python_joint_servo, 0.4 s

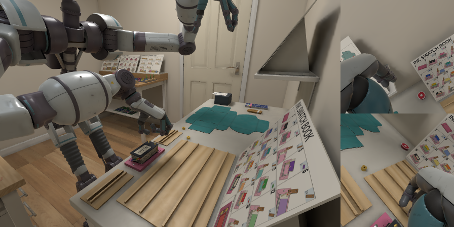R joints 82 39 -86 132 29 -81 70, 517 17 81, -2 -1 -100, 92 38 -2, 26, tips 24 26 134, 25 90 135, 9 54 93. L joints 103 53 -46 118 68 -105 51, 659 239 496, 0 0 -100, -100 0 0, 119, tips 22 14 152, 30 -130 154, 6 -130 154. Torso joints 483. Base. Camera 906 -455 412, -51 78 -36, 84 54 -2
right.servo_j([1.431, 0.685, -1.500, 2.305, 0.502, -1.414, 1.222])
right.gripper.move(0.026)
right.move_thumb(0.024, 0.026, 0.134)
right.move_index(0.025, 0.090, 0.135)
right.move_middle(0.009, 0.054, 0.093)
left.servo_j([1.789, 0.917, -0.796, 2.052, 1.183, -1.834, 0.896])
left.gripper.move(0.119)
left.move_thumb(0.022, 0.014, 0.152)
left.move_index(0.030, -0.130, 0.154)
left.move_middle(0.006, -0.130, 0.154)
torso.move(0.483)
base.move(0.000, 0.000, 0.000)

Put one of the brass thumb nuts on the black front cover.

right.servo_j([1.538, 0.667, -1.556, 2.183, 0.733, -1.069, 0.779])
right.gripper.move(0.022)
right.move_thumb(0.024, 0.028, 0.133)
right.move_index(0.025, 0.086, 0.135)
left.servo_j([1.787, 0.917, -0.797, 2.052, 1.182, -1.832, 0.895])
